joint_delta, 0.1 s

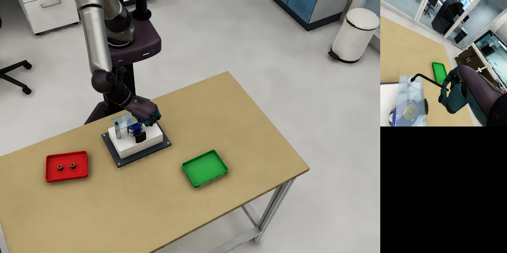R joints 41 32 26 90 37 52 -100, 579 -61 182, 12 7 -99, 53 84 13, 0, tips 17 38 105, 19 52 107, 7 45 63, -10 43 56, -22 42 51. Torso joints 672. Base. Camera 1347 -325 1255, -52 29 -80, 43 90 5

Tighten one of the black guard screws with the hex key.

R506483495523516467518501t502511494i503489493m500500500r500500500l500500500 B500500500
